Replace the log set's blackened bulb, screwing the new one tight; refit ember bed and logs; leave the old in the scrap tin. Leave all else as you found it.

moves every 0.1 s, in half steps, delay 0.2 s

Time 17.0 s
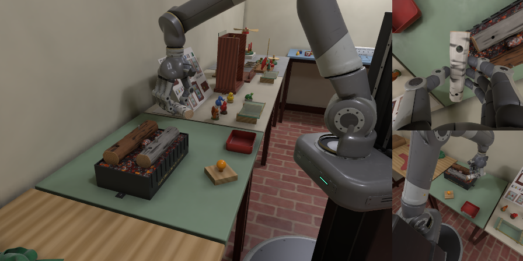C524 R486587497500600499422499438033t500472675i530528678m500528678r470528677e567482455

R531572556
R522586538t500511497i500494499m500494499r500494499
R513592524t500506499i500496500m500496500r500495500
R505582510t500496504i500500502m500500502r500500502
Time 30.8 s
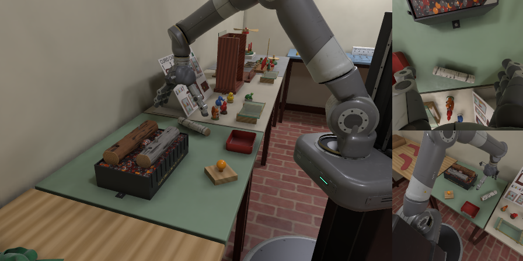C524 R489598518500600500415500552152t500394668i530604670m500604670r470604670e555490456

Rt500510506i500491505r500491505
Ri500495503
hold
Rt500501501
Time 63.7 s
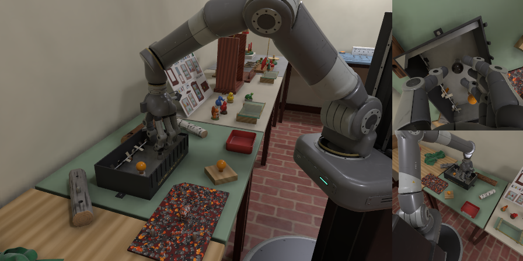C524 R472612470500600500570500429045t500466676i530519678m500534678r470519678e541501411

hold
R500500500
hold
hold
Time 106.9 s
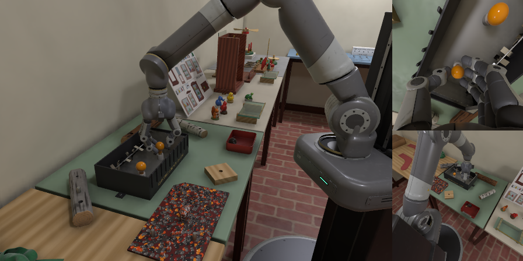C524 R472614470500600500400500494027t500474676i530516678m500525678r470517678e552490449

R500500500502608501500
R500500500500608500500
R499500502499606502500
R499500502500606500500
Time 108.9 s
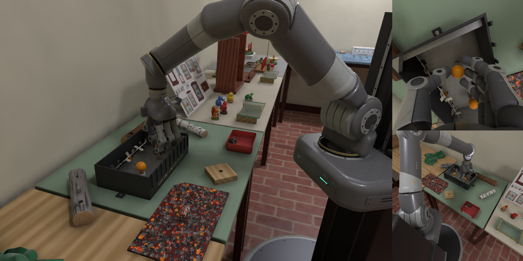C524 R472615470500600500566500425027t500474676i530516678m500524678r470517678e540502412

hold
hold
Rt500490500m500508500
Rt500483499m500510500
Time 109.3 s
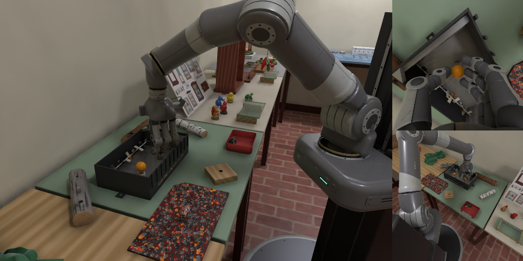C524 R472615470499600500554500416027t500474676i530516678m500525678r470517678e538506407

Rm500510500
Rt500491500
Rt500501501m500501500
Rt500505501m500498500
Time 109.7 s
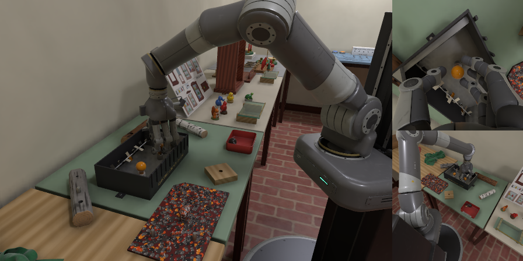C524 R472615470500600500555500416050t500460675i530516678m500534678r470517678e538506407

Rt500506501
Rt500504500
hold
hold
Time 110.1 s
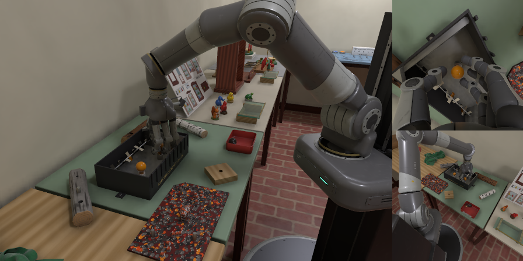C524 R472615470500600500555500416046t500464676i530516678m500533678r470517678e538506407

R500500500500486500500e498504493
R500500500500466500500e496506492
R501500498501440498500
R500500500501416498500e514470537
R499498502500402500500
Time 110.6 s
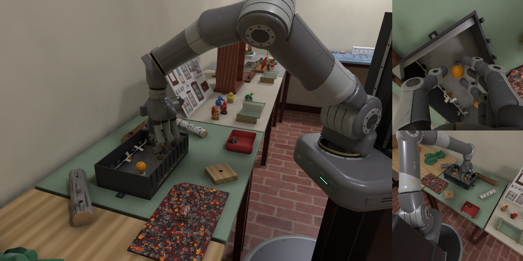C524 R472615470500600500565500424044t500465676i530516678m500532678r470517678e538506406

R500498500500396500500
R501500498500394500500
R500500500500394500500
R500498500500394500500
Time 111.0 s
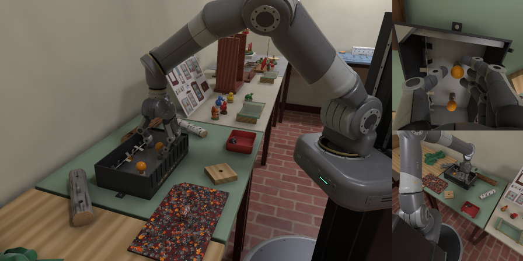C524 R472615470500600500599500485044t500465676i530516678m500532678r470517678e541500415

R500498500498394499500
R500500500498394499500
R499500502500394500500
R500500500500394500500
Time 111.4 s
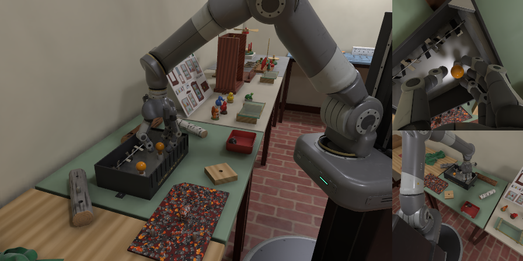C524 R472614469500600500578500563044t500465676i530516678m500532678r470517678e544495424

R500500500500394500500
R500500500500394500500
R501498498500394500500
R500500500500396500500
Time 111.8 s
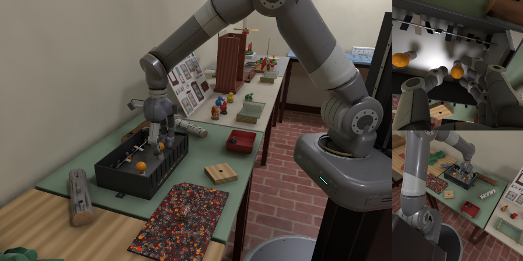C524 R472615470500600500507500600044t500465676i530516678m500532678r470517678e547492432

R500500500499394497500
R500500500499394497500
R500498500500394500500
R500500500500394500500
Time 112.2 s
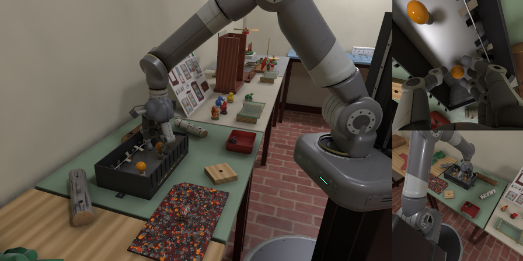C524 R472615470500600500432500573044t500465676i530516678m500532678r470517678e549491439

R500500500500394500500
R500500500500394500500
R502500501500394500500
R500500500501394498500
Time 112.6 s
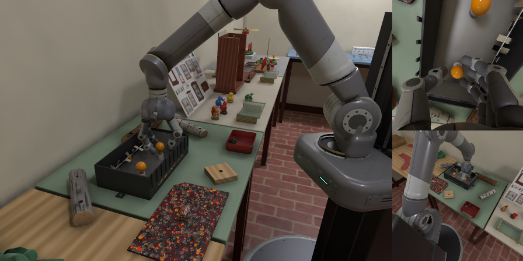C524 R472614470500600500400500500044t500465676i530516678m500532678r470517678e551490445

R500500500499394497500
R500500500498394499500
R500500500500394500500
R500500500500394500500
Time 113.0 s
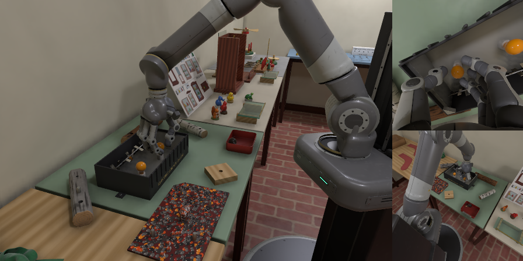C524 R472614469500600500432500427044t500465676i530516678m500532678r470517678e552490452

R500500500500392500500
R500500500500394500500
R501500498500394500500
R500500500500398500500
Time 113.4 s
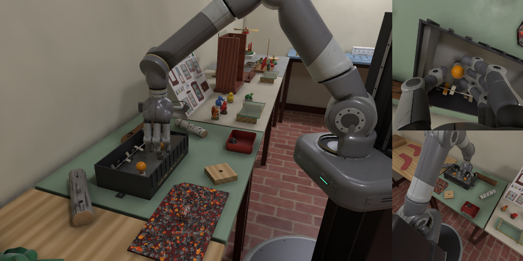C524 R472614470500600500508500400044t500465676i530516678m500532678r470517678e554491458

R500500500500404500500
R500500500500426500500
R500500500500452500500
R500500500500476500500
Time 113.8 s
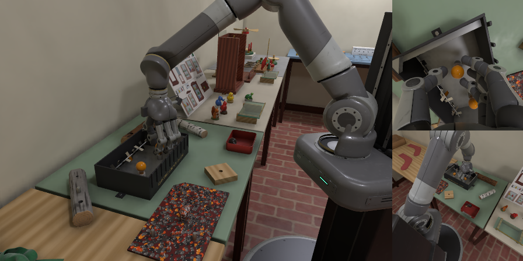C524 R472614470500600500576500435044t500465676i530516678m500532678r470517678e556492464

hold
R500498500500500500500
hold
R500500500t500508500m500492500
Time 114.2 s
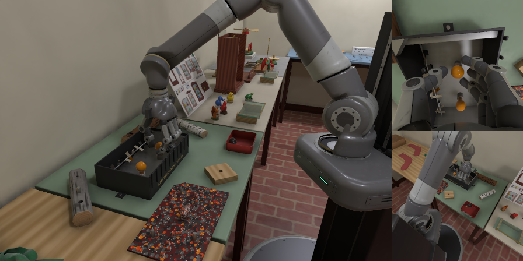C524 R472614470500600500589500455044t500465676i530516678m500532678r470517678e556492466

Rt500510500m500486497
Rt500509500m500484495
Rm500484495
Rt500505500m500484495
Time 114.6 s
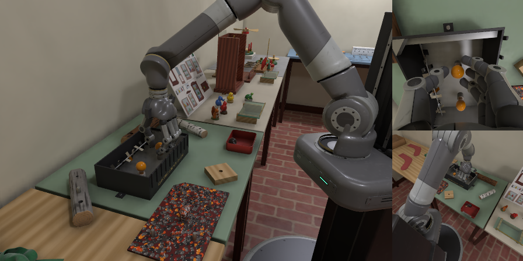C524 R472614470499600500589500455033t500470676i530516678m500526678r470517678e556492466

Rt500507499m500485494
Rt500510498m500485494
Rt500512497
Rt500514496
Rt500515495
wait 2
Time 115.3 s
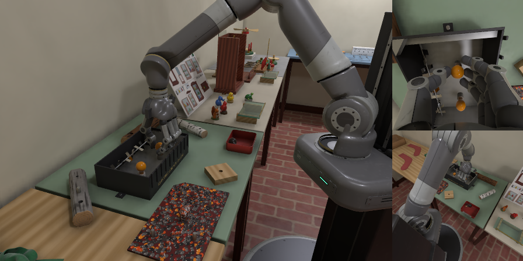C524 R472614470499600500589501454026t500474677i530516678m500524677r470517678e556492466

R500498500501516498500
R500498500500536500500
R502500501500562500500
R503500499500586500500
R501500498500600500500
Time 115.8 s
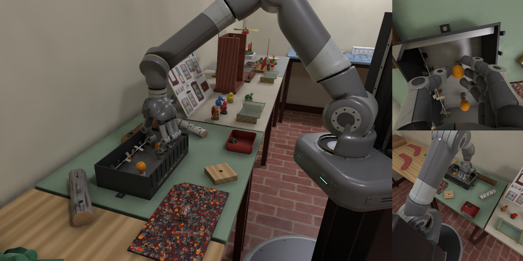C524 R472614470500600500582500443026t500475676i530516678m500524677r470517678e555492465

R501500498500604500500
R500500500500606500500
R500498500500608500500
R500498500500608500500
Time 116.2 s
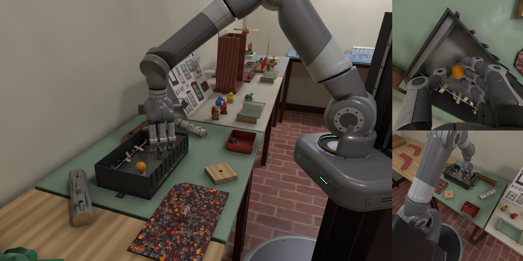C524 R472615470500600500524500403026t500475676i530516678m500524677r470517678e554491459

R500500500500606500500
R500500500499606502500
R500498500499606502500
R500498500500606500500
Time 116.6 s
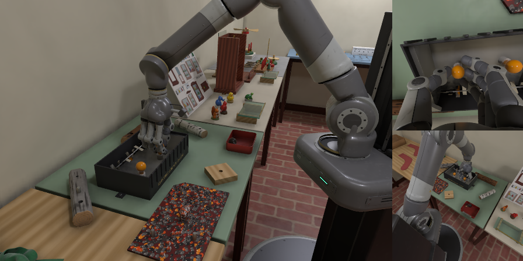C524 R472615470500600500444500417026t500475676i530516678m500524677r470517678e552491453

R500500500500608500500
R500500500500608500500
R500498500500606500500
R500498500500606500500
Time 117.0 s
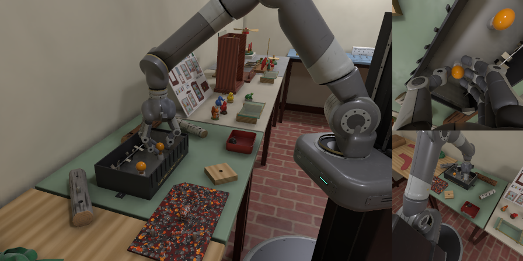C524 R472615469500600500401500484026t500475676i530516678m500524677r470517678e551490447

R500500500502606501500e494502476
R499500502502606501500
R499498502500606500500
R499498502500608500500
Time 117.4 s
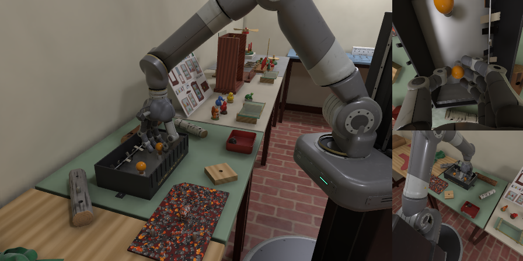C524 R472615469500600500421500562026t500475676i530516678m500524677r470517678e549491441

R501500503500608500500
R502500501502606501500
R502498501502606501500
R502498501500606500500
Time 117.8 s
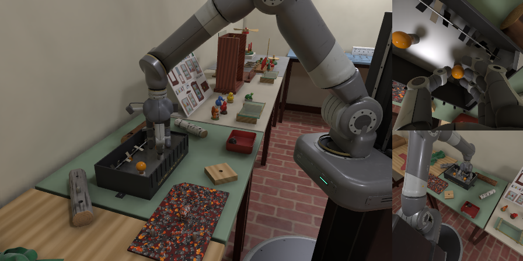C524 R472615469500600500492500600026t500475676i530516678m500524677r470517678e547492434

R502500501500606500500
R502498501500606500500
R502498501500606500500
R502500501500608500500
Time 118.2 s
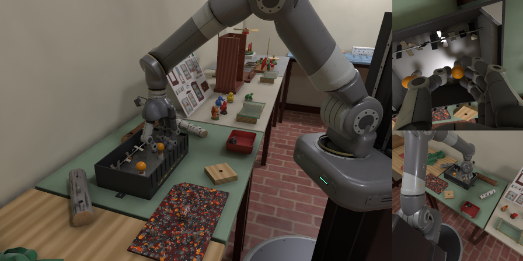C524 R472615469500600500568500574026t500475676i530516678m500524677r470517678e545494426

R502498501502608501500
R502498501500606500500
R502498501500606500500
R503498499501602498500
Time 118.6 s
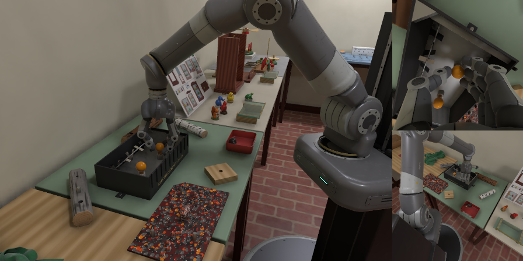C524 R472615470499600500600501500026t500475676i530516678m500524677r470517678e542499417

R503498499501594498500
R503498499500572500500
R503498499500546500500e489530466
R503498499500522500500
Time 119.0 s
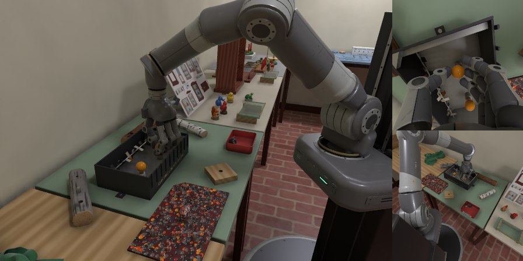C524 R472615470500600500571500430026t500475676i530516678m500524677r470517678e538505408

hold
hold
Rt500488500m500509500
Rt500484499
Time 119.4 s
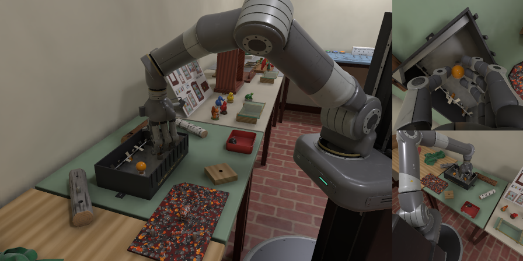C524 R472615470500600500554500416026t500475676i530516678m500524677r470517678e536510403

Rt500485499m500509499
Rt500489499m500508500
Rt500499500m500502501
Rt500504501m500500502
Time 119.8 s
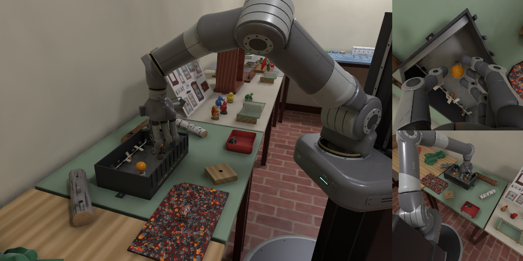C524 R472615469500600500554500416045t500463676i530516678m500532677r470517678e536509403

Rt500505500m500498501
Rt500504500
hold
hold
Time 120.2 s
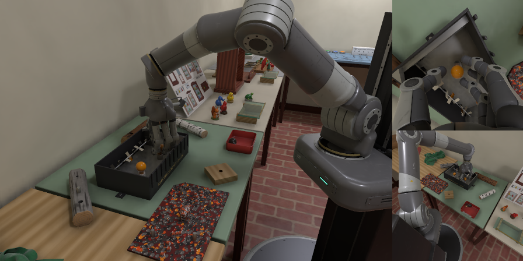C524 R472615469500600500554500416048t500463676i530516678m500534678r470517678e536509403

R500500500500484500500e495510490
R500500500500464500500t500501500e496508492
R500502500500438500500
R501500503500414500500e515462540
R499498502500400500500
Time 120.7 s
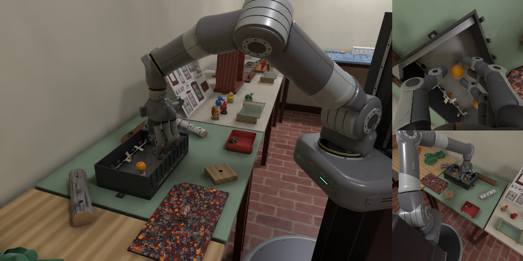C524 R472615469500600500565500424045t500465676i530516678m500533678r470517678e536510402

R498498499500394500500
R501500498500394500500
R500500500500394500500
R500498500500394500500
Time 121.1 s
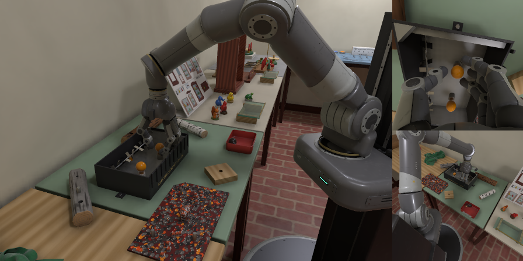C524 R472615470500600500599500487045t500465676i530516678m500533678r470517678e539502411

R500498500501394498500
R500500500501394498500
R500500500500394500500
R500500500498394499500
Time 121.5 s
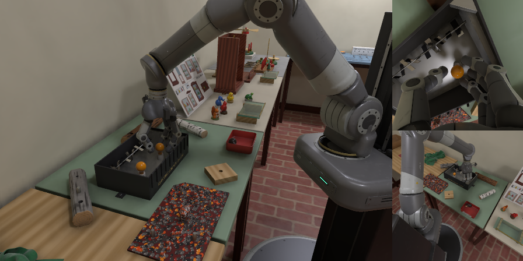C524 R472615470500600500577500564045t500465676i530516678m500533678r470517678e543497420

R500500500498394499500
R500500500500394500500
R502498501500394500500
R500498500500394500500
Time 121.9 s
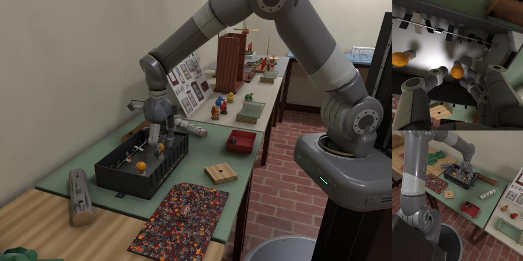C524 R472615470500600500505500600045t500465676i530516678m500533678r470517678e545493429

R500500500500394500500
R501502498499394497500
R500500500499394497500
R499500502500394500500
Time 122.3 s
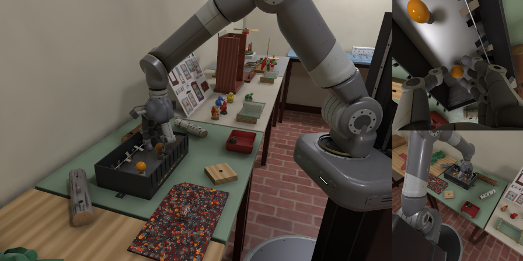C524 R472615470499600500430499572045t500465676i530516678m500533678r470517678e548491437

R502500501500394500500
R501498498500394500500
R498500499498394499500
R500500500498394499500
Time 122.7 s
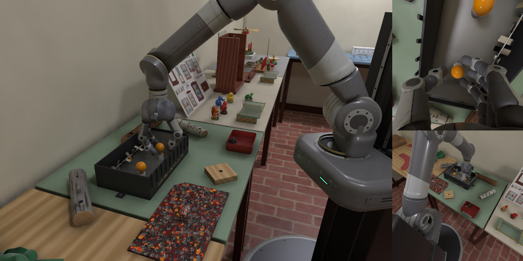C524 R472615470500600500400500497045t500465676i530516678m500533678r470517678e550490443

R500500500500394500500
R500500500500394500500
R500500500500394500500
R499500502500394500500
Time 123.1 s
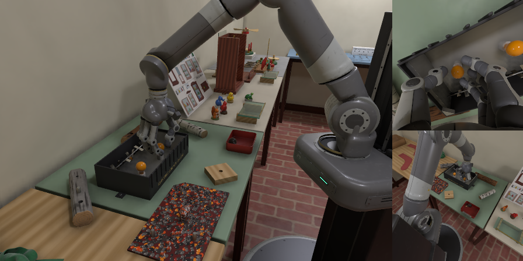C524 R472615469500600500434500425045t500465676i530516678m500533678r470517678e552490450

R500500500500394500500
R500500500500394500500
R500500500500394500500
R500500500500398500500
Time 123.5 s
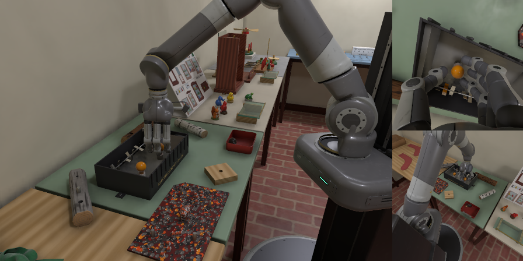C524 R472615470500600500510500401045t500465676i530516678m500533678r470517678e553491456

R500500500500406500500
R500500500500428500500
R500500500500454500500
R501500498500478500500
